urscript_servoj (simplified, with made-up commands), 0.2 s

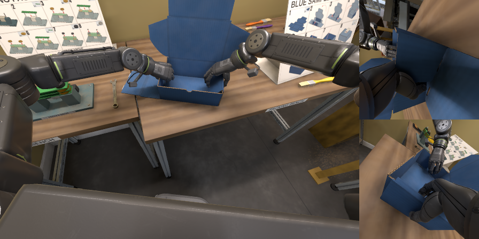R joints 96 34 -110 77 130 -51 -57, 570 -97 42, 0 0 -100, 12 99 0, 42, tips 12 14 104, 18 66 105, 3 70 105, -10 70 102, -22 69 93. L joints 86 44 -102 90 108 -28 -78, 605 107 25, 58 -8 -81, 14 99 0, 0, tips 15 -29 103, 18 -39 104, 6 -38 103, -11 -37 101, -23 -39 92. Torso joints 691. Base. Head 6 57. Camera 121 5 467, 54 6 -84, 10 -99 0
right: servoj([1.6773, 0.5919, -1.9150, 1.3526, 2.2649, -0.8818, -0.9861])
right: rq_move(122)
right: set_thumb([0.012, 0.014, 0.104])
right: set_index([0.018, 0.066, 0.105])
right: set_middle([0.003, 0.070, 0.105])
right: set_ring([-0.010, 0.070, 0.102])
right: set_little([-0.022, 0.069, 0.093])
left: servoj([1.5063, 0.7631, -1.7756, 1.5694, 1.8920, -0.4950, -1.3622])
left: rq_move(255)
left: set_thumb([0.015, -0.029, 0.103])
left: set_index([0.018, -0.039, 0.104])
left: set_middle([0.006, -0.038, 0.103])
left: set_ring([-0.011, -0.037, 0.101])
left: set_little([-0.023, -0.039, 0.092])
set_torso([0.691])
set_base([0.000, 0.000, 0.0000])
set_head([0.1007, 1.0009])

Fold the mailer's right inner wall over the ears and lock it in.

right: servoj([1.6663, 0.5888, -1.9117, 1.3416, 2.2658, -0.8823, -0.9955])
right: rq_move(255)
right: set_thumb([0.016, 0.050, 0.091])
right: set_index([0.018, 0.046, 0.100])
right: set_middle([0.003, 0.058, 0.103])
right: set_ring([-0.011, 0.069, 0.102])
right: set_little([-0.023, 0.071, 0.091])
left: servoj([1.4813, 0.7729, -1.7762, 1.5777, 1.8755, -0.4480, -1.3849])
left: set_thumb([0.017, -0.057, 0.089])
left: set_index([0.015, -0.021, 0.095])
left: set_middle([0.005, -0.033, 0.100])
left: set_ring([-0.010, -0.034, 0.100])
left: set_little([-0.023, -0.038, 0.092])
